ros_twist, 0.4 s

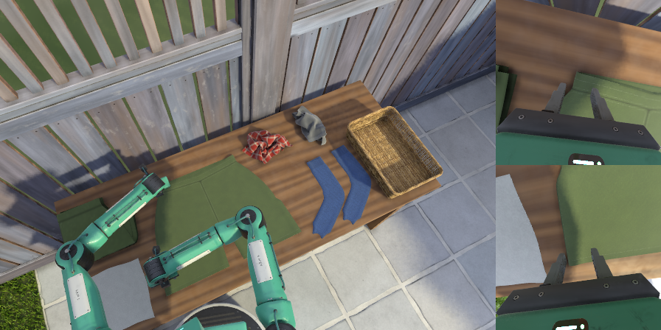R 359 128 862, -2 1 -100, 28 -96 -1, 46. L 761 147 863, 32 11 -94, 30 -95 -1, 46. Base. Camera 127 -153 2326, 43 -7 -90, -15 -99 1

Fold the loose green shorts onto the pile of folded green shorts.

right_twist: {linear: {x: -0.004, y: 0.000, z: -0.008}, angular: {x: 0.00, y: 0.00, z: 0.00}}
right_gripper: {position: 0.046}
left_twist: {linear: {x: 0.006, y: -0.004, z: -0.009}, angular: {x: 0.00, y: 0.00, z: 0.00}}
left_gripper: {position: 0.046}
cmd_vel: {linear: {x: 0.000, y: 0.000}, angular: {z: 0.000}}
